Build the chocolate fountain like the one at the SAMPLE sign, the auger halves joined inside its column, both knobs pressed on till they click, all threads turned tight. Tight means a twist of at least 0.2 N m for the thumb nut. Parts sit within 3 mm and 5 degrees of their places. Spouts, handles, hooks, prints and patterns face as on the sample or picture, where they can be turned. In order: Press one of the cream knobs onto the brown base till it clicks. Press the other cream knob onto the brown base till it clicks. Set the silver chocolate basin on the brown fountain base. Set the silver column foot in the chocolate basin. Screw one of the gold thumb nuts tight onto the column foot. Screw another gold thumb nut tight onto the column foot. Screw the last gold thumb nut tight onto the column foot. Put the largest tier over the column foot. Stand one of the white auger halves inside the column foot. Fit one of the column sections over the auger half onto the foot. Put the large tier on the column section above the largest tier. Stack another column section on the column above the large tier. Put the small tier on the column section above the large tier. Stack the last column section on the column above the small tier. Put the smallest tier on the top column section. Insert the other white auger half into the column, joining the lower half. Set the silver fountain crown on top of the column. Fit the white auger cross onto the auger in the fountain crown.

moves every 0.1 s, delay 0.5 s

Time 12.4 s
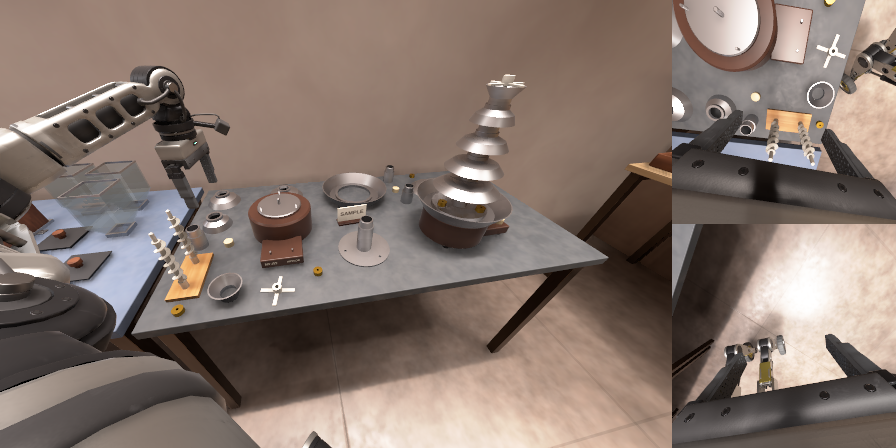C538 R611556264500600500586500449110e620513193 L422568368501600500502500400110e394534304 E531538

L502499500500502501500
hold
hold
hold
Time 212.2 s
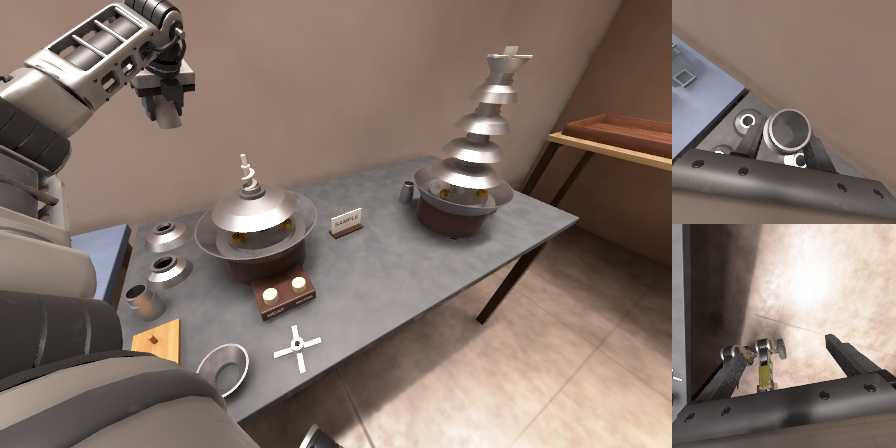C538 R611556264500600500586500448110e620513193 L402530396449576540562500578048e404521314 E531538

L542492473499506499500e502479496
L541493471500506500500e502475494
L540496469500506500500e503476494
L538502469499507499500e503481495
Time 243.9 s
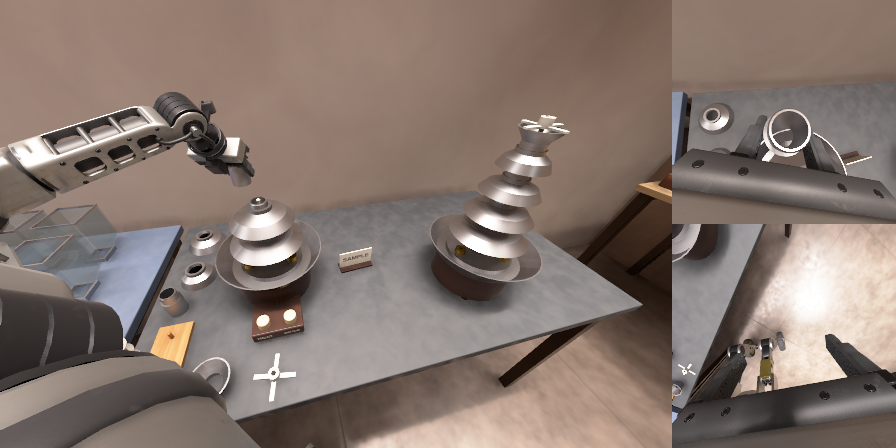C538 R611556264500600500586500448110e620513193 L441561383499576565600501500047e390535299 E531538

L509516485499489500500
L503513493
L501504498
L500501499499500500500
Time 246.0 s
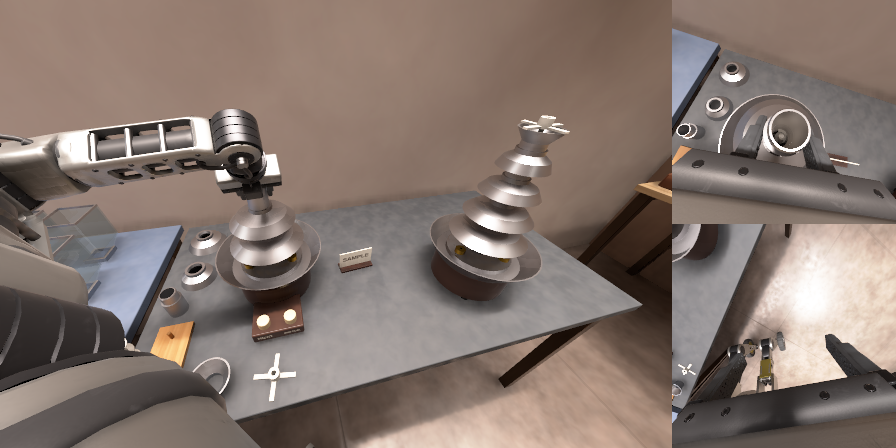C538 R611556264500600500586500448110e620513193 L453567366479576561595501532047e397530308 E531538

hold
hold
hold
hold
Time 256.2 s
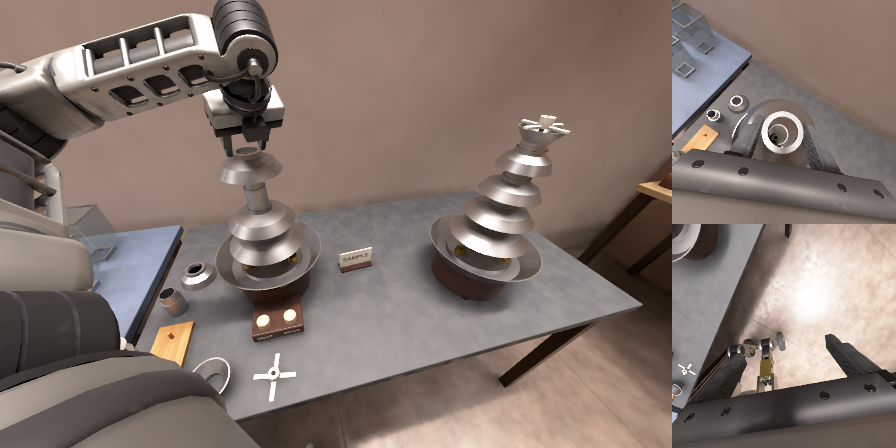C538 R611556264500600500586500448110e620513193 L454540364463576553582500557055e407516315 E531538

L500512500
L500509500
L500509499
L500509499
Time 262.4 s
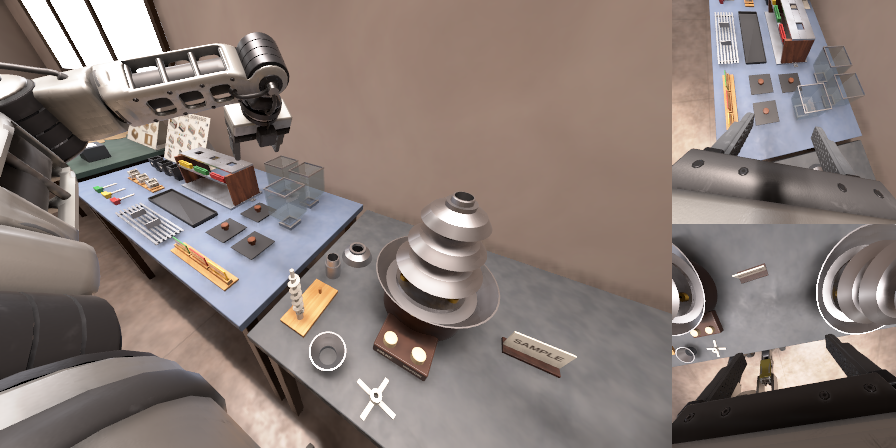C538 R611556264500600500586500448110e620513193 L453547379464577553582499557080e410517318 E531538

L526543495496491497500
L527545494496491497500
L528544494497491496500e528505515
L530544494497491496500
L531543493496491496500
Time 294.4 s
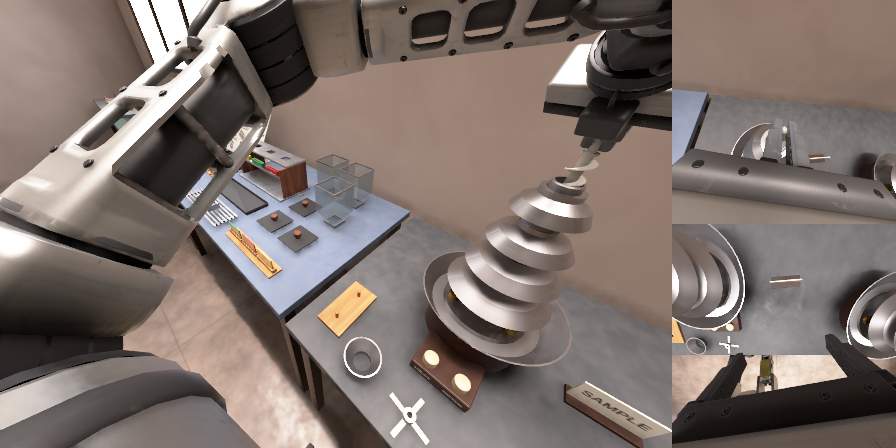C538 R611556264500600500586500448110e620513193 L586525326561564546560500420007e483500320 E531538

hold
L501509500
L501513500
L501515500
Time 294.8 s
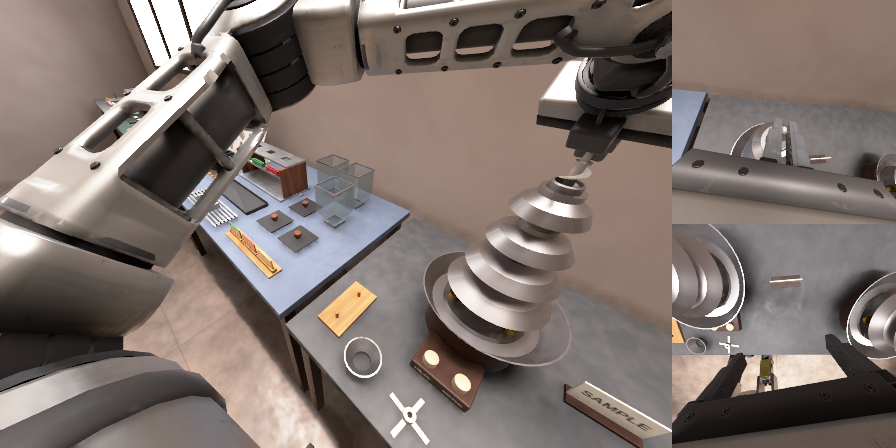C538 R611556264500600500586500448110e620513193 L586528326562564546560500420007e483500320 E531538

L501515501
L501512500
hold
hold
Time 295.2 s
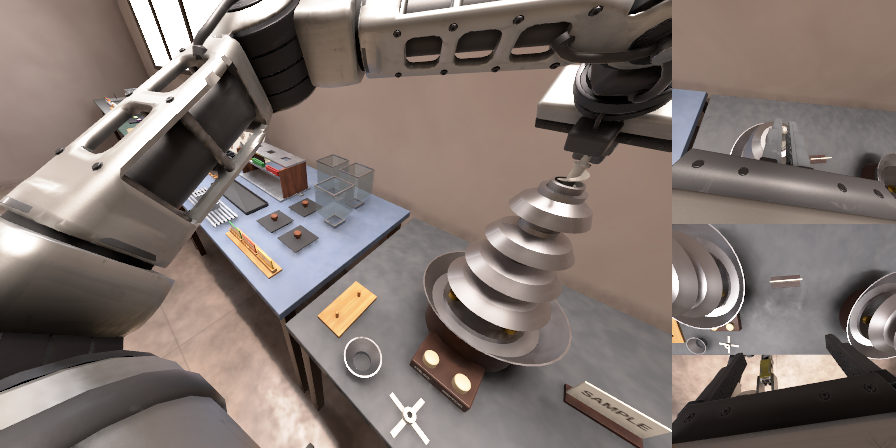C538 R611556264500600500586500448110e620513193 L586529326562564546560500420007e484501321 E531538

L501506500
L500502500
L500498500
L500495500
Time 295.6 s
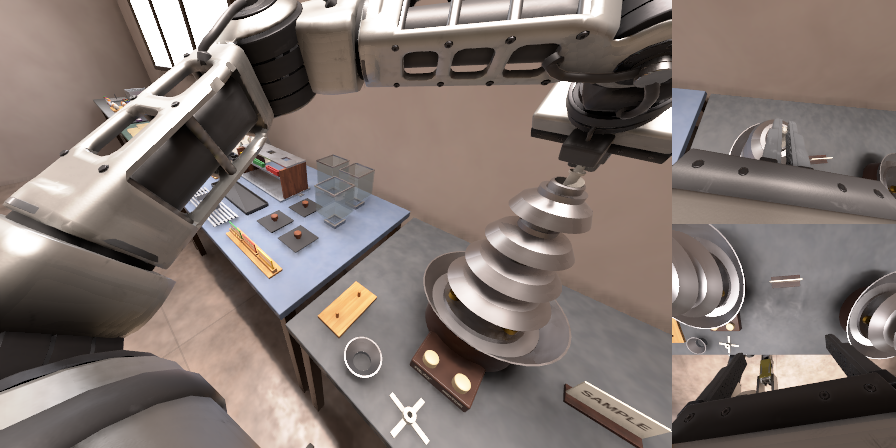C538 R611556264500600500586500449110e620513193 L586531326562563546560500420007e484502321 E531538

hold
L499498499
L499502499
L499505499
hold
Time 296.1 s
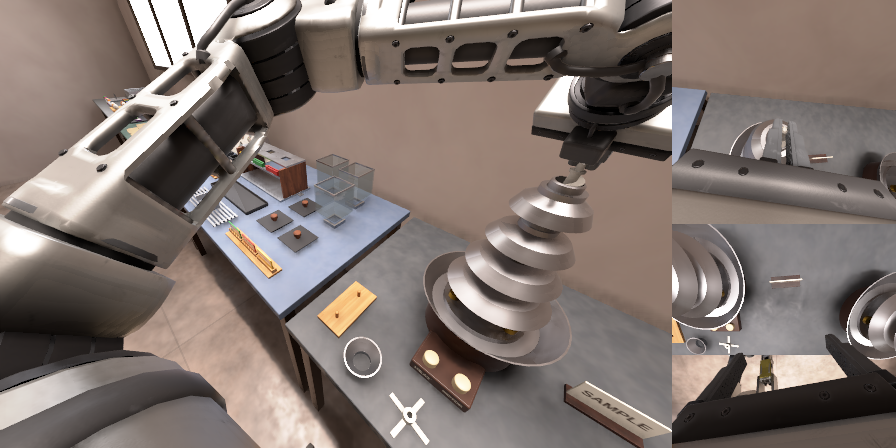C538 R611556264500600500586500448110e620513193 L586530326561564546560500420007e483501321 E531538

hold
L500501499
hold
hold
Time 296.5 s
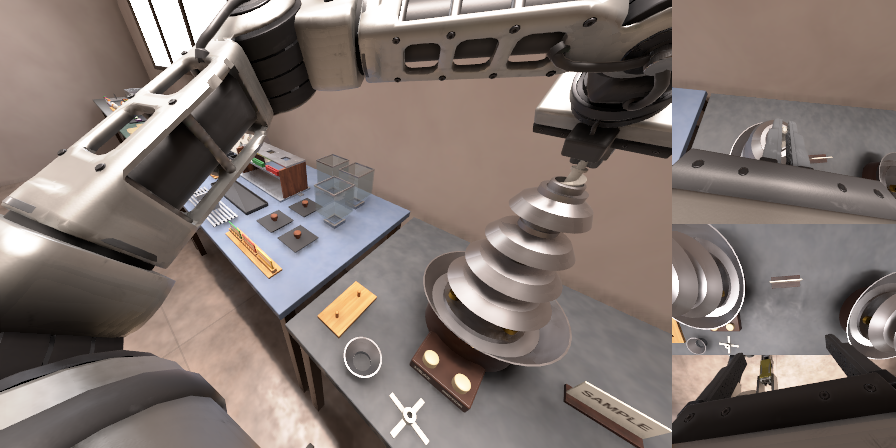C538 R611556264500600500586500448110e620513193 L586531325561564546560500420007e483502321 E531538

hold
L500500500499500500523
hold
hold
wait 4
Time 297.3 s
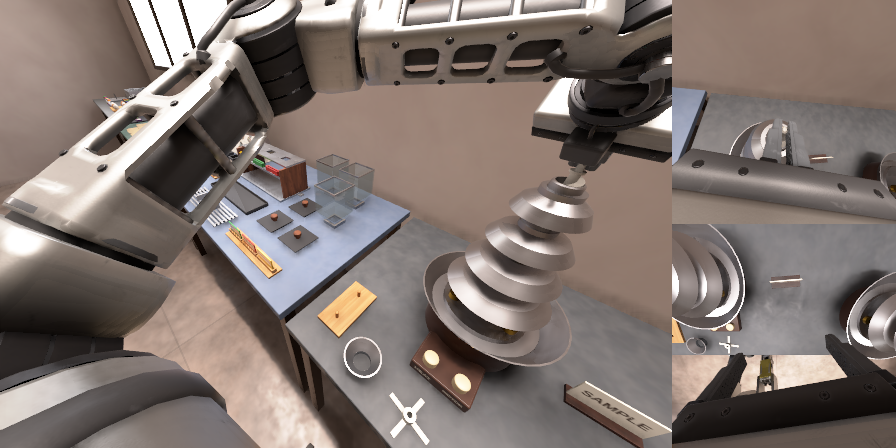C538 R611556264500600500586500449110e620513193 L586531325562564546560500420029e483502321 E531538

hold
L500488500
L499477499500501501500
L496473497500503501500
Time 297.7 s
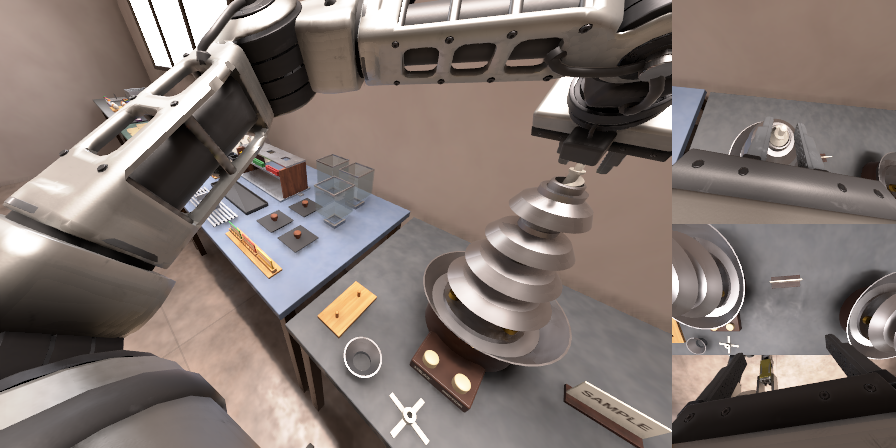C538 R611556264500600500586500448110e620513193 L586531325561564546560500420030e483502321 E531538

L491477496500505501540
L479498493499508501540
L470522490498510502540
L468536491498510502540e465515519
L470541492499510502531
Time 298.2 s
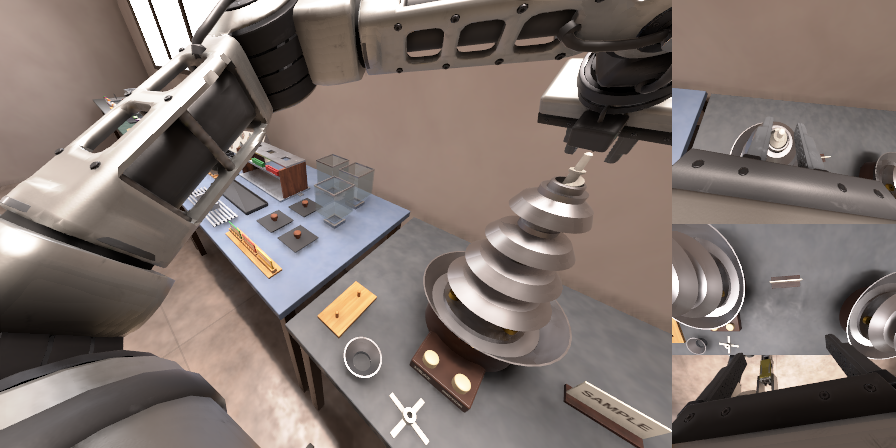C538 R611556264500600500586500448110e620513193 L585523325562565544558500419030e483499320 E531538

L471542493499510502500
L472542495499510502500
L472542496499511503500
L472543496499511503500
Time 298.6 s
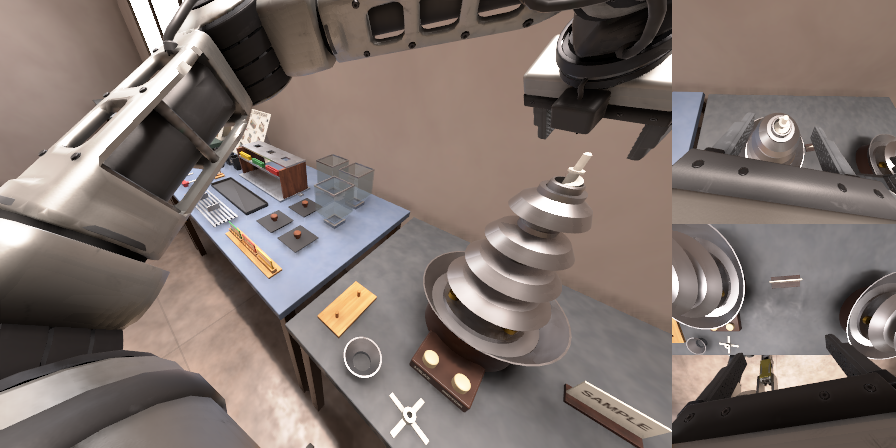C538 R611556264500600500586500449110e620513193 L576527322565567536548500412094e470502326 E531538

L472543496499510502500e471522504
L472542495499509502500e470520502
L472542495500509502500e472521500
L472542494500509502500
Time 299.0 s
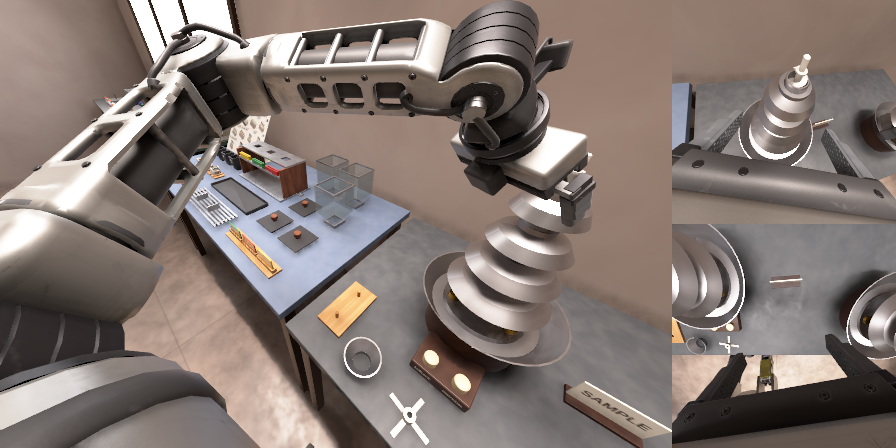C538 R611556264500600500586500448110e620513193 L563545319568569525534500406110e456513332 E531538

L472541493500509502500
L472541493500508502500
L472542492499507502500
L472542491499507502500e477516492
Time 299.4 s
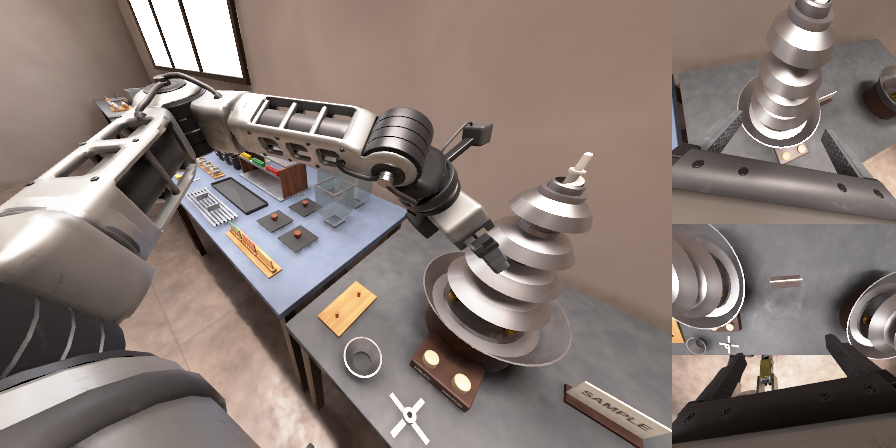C538 R611556264500600500586500448110e620513193 L550564317569571513519500402110e443523333 E531538

L473542491500507502500e479514492
L473542490500506502500e482516491
L475542489500506502500e483518491
L476543489500506501500e486515492
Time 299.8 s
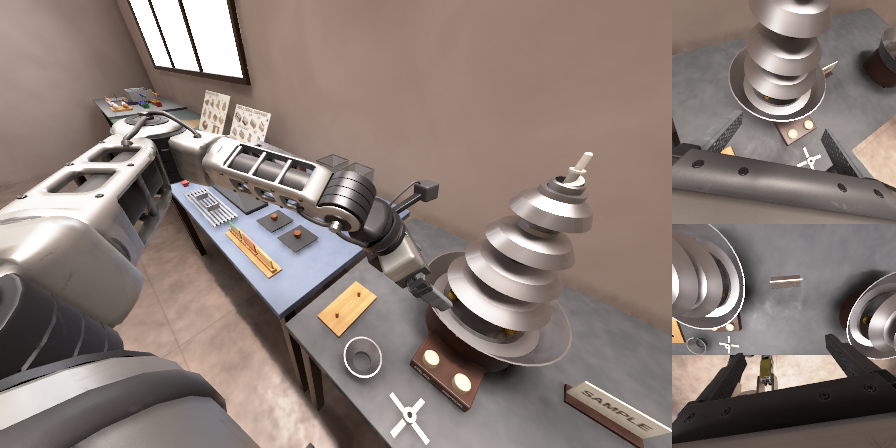C538 R611556264500600500586500449110e620513193 L538583314568573505506500400110e430533331 E531538

L479545490500505501500
L483544490500505502500
L489537492500505502500
L495527494500504501500
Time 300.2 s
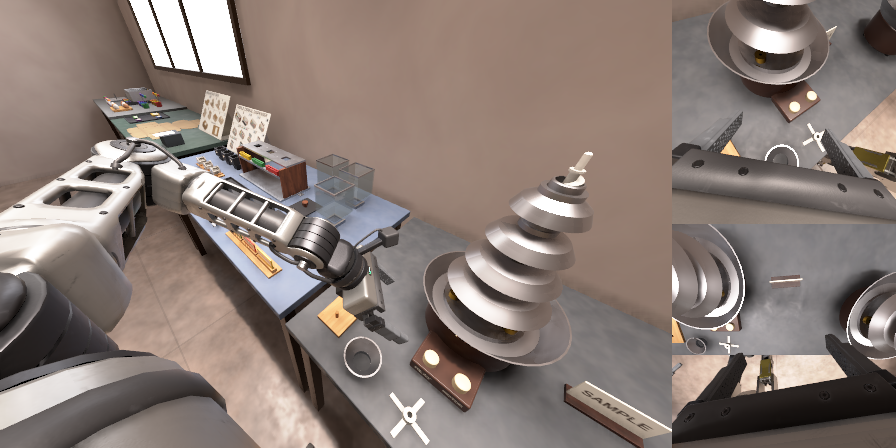C538 R611556264500600500586500449110e620513193 L526602309566575497496500400110e422540327 E531538

L498514497
hold
L500500501
hold
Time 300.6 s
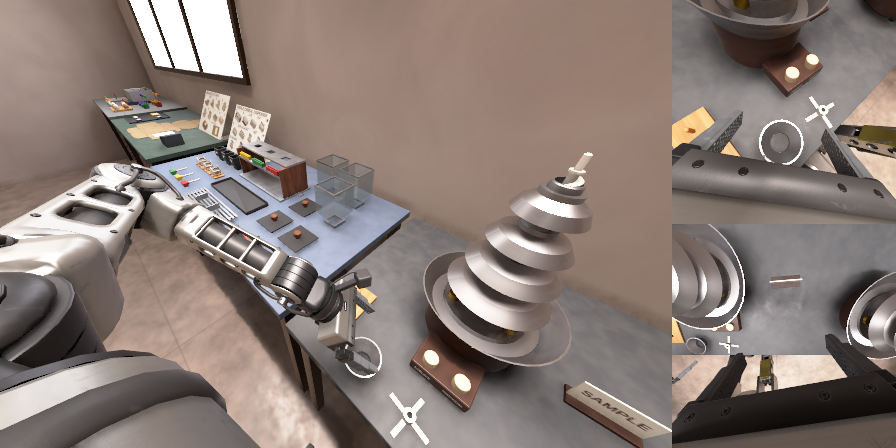C538 R611556264500600500586500448110e620513193 L517621305564577492488500401110e420547325 E531538

L501502500
L501509500
L501516500
L502518500
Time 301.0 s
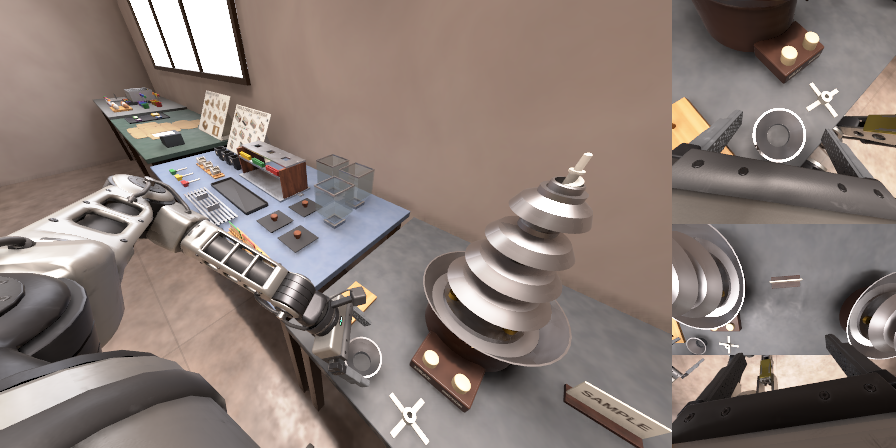C538 R611556264500600500586500448110e620513193 L516626304563577490485500401110e420549325 E531538

L501516500
L500513500
L500510500
L500505500
L500501500
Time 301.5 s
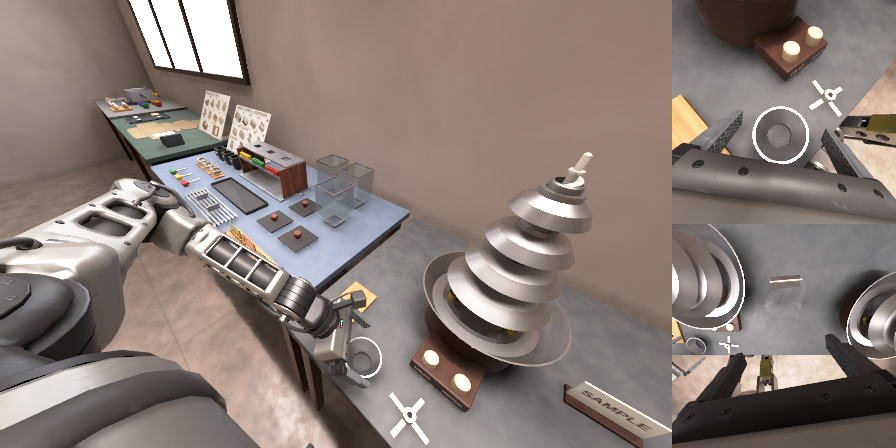C538 R611556264500600500586500449110e620513193 L517631304563577490485500401110e422553325 E531538

hold
L500500500500500500460
L500500500500500500460
L500500500500500500460
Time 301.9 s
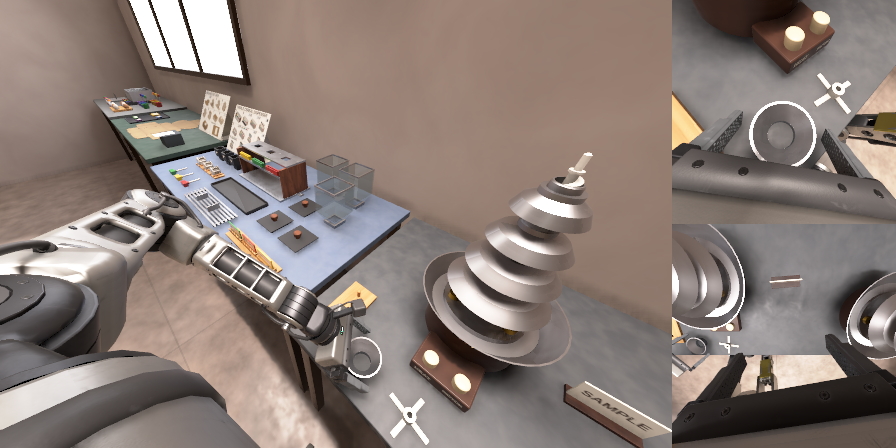C538 R611556264500600500586500449110e620513193 L517637304563577490485500401110e423556324 E531538

L500500500500500500490
L500500500500500500490
L500500500501500500490
hold
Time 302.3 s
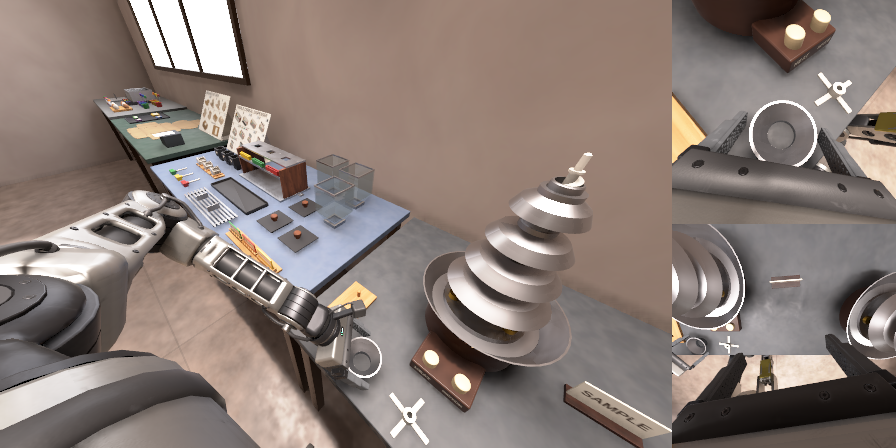C538 R611556264500600500586500449110e620513193 L517637304563577490485500401082e423556324 E531538

hold
hold
hold
L500489500
L501476501
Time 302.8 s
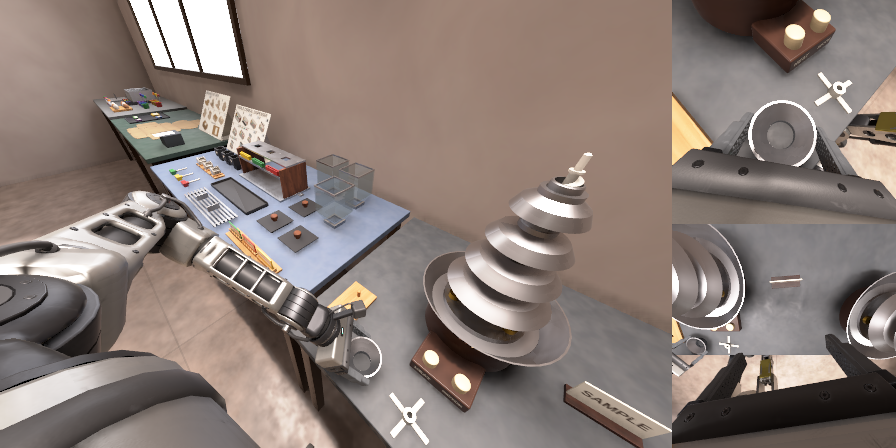C538 R611556264500600500586500448110e620513193 L517637304563577491485501401082e423556324 E531538

L507464503500498500500
L513457505499496500500
L517453507500495500500
L519452507500496499500
L520451507500496499500e511478509
L521451506500495500500
